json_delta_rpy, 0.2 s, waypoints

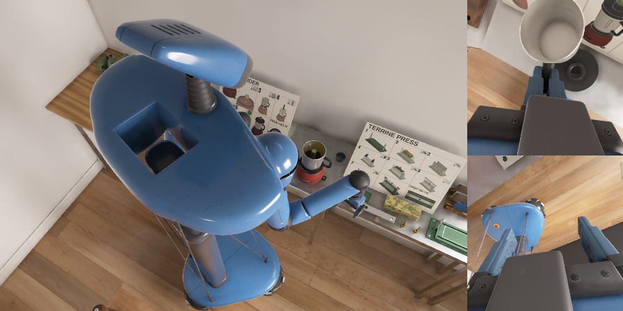R 400 -353 173, 0 0 -100, 0 -100 0, 94. L 347 256 157, 19 40 -90, 57 -79 -24, 11. Base. Camera -289 -542 1549, 32 43 -85, 74 -67 -6

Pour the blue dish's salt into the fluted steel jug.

{"right": {"position": {"x": 0.0, "y": 0.0, "z": -0.1}}, "left": {"position": {"x": -9.3, "y": 30.1, "z": -40.7}, "rotation": {"roll": 5.8, "pitch": 1.7, "yaw": 10.1}, "grip": 0.00}}
